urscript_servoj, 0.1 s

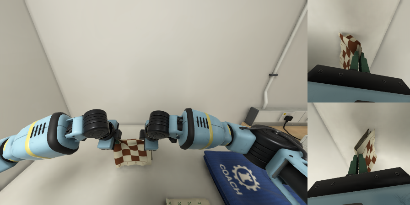R joints 101 16 -83 101 59 -78 -9, 516 36 1062, 48 25 -84, -87 -2 -50, 4. L joints 95 44 -76 116 59 -88 -22, 521 180 1061, 50 -3 -86, 86 -1 50, 4. Torso joints 485. Base. Head 0 25. Camera 147 0 1441, 91 0 -42, 0 -100 0
servoj([1.7587, 0.2877, -1.4537, 1.7713, 1.0338, -1.3649, -0.1543]) # right
rq_move(245) # right
servoj([1.6640, 0.7640, -1.3203, 2.0187, 1.0303, -1.5306, -0.3810]) # left
rq_move(245) # left
set_torso([0.485])
set_base([0.000, 0.000, 0.0000])
set_head([0.0007, 0.4375])

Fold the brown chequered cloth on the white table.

servoj([1.7588, 0.2878, -1.4542, 1.7717, 1.0336, -1.3648, -0.1558]) # right
rq_move(255) # right
servoj([1.6638, 0.7639, -1.3198, 2.0191, 1.0303, -1.5307, -0.3792]) # left
rq_move(246) # left
set_head([0.0004, 0.4401])
